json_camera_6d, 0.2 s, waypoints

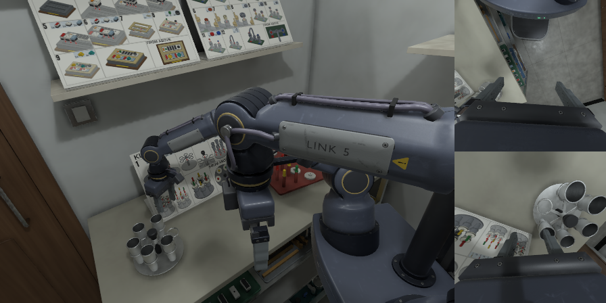R -215 182 855, 4 84 54, -46 49 -74, 54. L 47 146 433, 9 85 51, 11 50 -86, 110. Base. Camera 727, -9 -85 -51
{"right": {"position": [-0.215, 0.182, 0.855], "rotation": [0.885, 0.222, -0.410, -0.465, 0.490, -0.738], "gripper": 0.054}, "left": {"position": [0.047, 0.146, 0.433], "rotation": [0.990, -0.132, 0.047, 0.107, 0.504, -0.857], "gripper": 0.110}, "base": [0.000, 0.000, 0.000]}

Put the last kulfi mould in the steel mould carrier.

{"right": {"position": [-0.158, 0.156, 0.890], "rotation": [0.884, 0.214, -0.415, -0.465, 0.491, -0.737], "gripper": 0.054}, "left": {"position": [0.046, 0.146, 0.433], "rotation": [0.990, -0.131, 0.047, 0.107, 0.504, -0.857], "gripper": 0.110}, "base": [0.000, 0.000, 0.000]}
